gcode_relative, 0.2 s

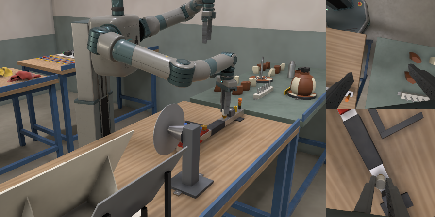R 627 -23 78, 0 0 -100, -59 81 0, 24. L 447 377 370, 0 0 -100, 0 100 0, 128. Base. Camera 830 -1605 648, -30 89 -33, 95 31 -1

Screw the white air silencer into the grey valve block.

T1 G91 G1 X-0.8 Y-0.2 Z-3.0 A0.0 B0.0 C0.0 S0.2
